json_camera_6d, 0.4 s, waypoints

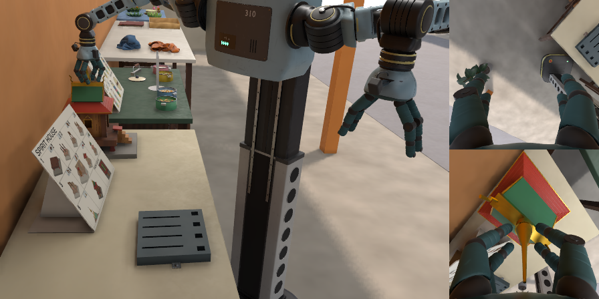R -537 -282 1688, -6 91 40, 56 -31 77, 35, tips 18 -26 131, 19 25 131, -19 25 131, -19 -25 131. L 295 -24 804, -6 91 40, -75 -31 58, 112, tips 19 66 131, 19 -66 131, -19 -66 131, -19 66 131. Base. Camera 1500, 6 -91 -40
{"right": {"position": [-0.537, -0.282, 1.688], "rotation": [-0.827, -0.271, 0.492, 0.559, -0.306, 0.771], "gripper": 0.035, "thumb": [0.018, -0.026, 0.131], "index": [0.019, 0.025, 0.131], "middle": [-0.019, 0.025, 0.131], "ring": [-0.019, -0.025, 0.131]}, "left": {"position": [0.295, -0.024, 0.804], "rotation": [-0.658, 0.268, -0.704, -0.751, -0.308, 0.584], "gripper": 0.112, "thumb": [0.019, 0.066, 0.131], "index": [0.019, -0.066, 0.131], "middle": [-0.019, -0.066, 0.131], "ring": [-0.019, 0.066, 0.131]}, "base": [0.000, 0.000, 0.000]}

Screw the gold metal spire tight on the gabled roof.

{"right": {"position": [-0.536, -0.289, 1.705], "rotation": [-0.883, 0.143, -0.446, -0.465, -0.380, 0.799], "gripper": 0.035, "thumb": [0.018, -0.026, 0.130], "index": [0.019, 0.025, 0.131], "middle": [-0.019, 0.026, 0.131], "ring": [-0.019, -0.026, 0.131]}, "left": {"position": [0.295, -0.024, 0.804], "rotation": [-0.658, 0.267, -0.704, -0.751, -0.308, 0.584], "gripper": 0.112, "thumb": [0.019, 0.066, 0.131], "index": [0.019, -0.066, 0.131], "middle": [-0.019, -0.066, 0.131], "ring": [-0.019, 0.066, 0.131]}, "base": [0.000, 0.000, 0.001]}
